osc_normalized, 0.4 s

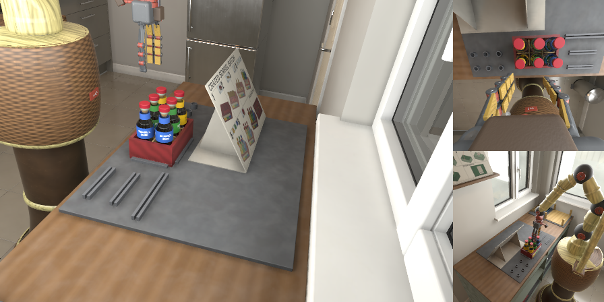R 398 -16 287, 1 1 -100, -9 -100 -1, 70. Base. Camera 747 -1034 649, -7 84 -53, 99 14 9

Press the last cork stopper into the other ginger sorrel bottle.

[-0.012, -0.020, 0.077, 0.000, 0.000, 0.000, -0.06, 0.000, 0.000, 0.000]
